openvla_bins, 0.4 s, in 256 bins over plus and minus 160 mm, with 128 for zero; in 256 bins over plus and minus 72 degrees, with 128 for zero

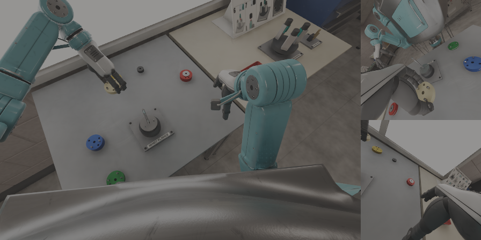R 125 -64 474, 0 45 89, -9 -89 45, 96, tips 15 -12 123, 21 106 124, 4 106 125. L -236 -120 534, -1 44 90, -84 -49 23, 51, tips 15 -14 124, 22 -79 125, 4 -80 125. Base. Camera 1357, 0 -44 -90

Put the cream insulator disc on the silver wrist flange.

128 128 128 128 128 128 255 128 128 128 128 128 128 128 128 128 178 152 77 128 153 177 94 128 127 127 128 128 128 128 128 128 128 128 128
